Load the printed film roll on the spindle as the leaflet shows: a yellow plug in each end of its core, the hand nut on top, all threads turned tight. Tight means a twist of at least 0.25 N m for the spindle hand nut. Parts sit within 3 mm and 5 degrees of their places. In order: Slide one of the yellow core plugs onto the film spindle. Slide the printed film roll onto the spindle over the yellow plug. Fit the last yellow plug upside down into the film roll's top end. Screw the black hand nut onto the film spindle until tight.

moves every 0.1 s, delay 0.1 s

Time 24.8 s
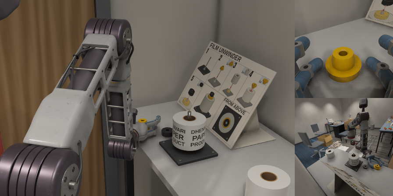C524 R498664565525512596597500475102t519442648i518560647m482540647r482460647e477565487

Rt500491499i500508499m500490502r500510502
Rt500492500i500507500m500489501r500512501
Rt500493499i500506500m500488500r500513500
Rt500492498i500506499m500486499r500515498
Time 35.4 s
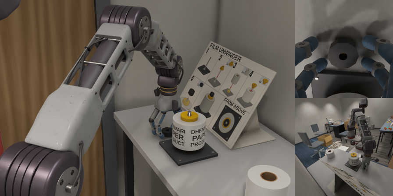C524 R521667552500600501587500550058t519458647i518532647m482533647r482467647e489555478

Rt500509500i500495500m500493500r500507500
Rt500510500i500495500m500494500r500506500
Rt500511500i500496500m500496500r500504500
Rt500511500
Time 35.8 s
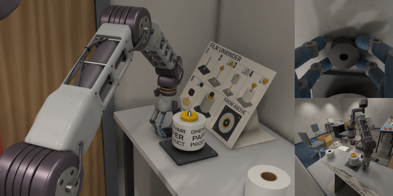C524 R521667552500600501587500550038t519470647i518524647m482524647r482476647e489555478

Rt500505498i500490496m500488496r500512496
Rt500512495i500476490m500475489r500526489
Rt500513494i500474488m500472487r500529487
Rt500508497i500484494m500482493r500522491
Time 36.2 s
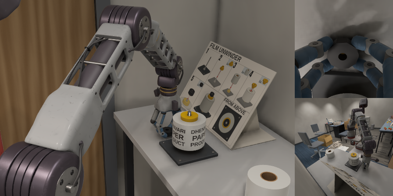C524 R521667552500600501587500550024t519478645i518518645m482519645r482478646e489555478

R500497500500498500500t500508497i500484494m500482493r500524491
R500491500500496500500r500524490
R501481500501488499500i500483494
R501473500502478499500
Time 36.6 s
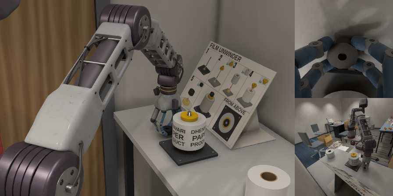C524 R521665552500600501585499553024t519478645i518518645m482519645r482478646e489554477

R501467499502465499500
R501466499501454498500t499510496i500481492m500480492r500526489
R501466498501448498500t499512495i500478490m500477490r500529487
R500468498501445498500t500514494i500475488m500474488r500531485
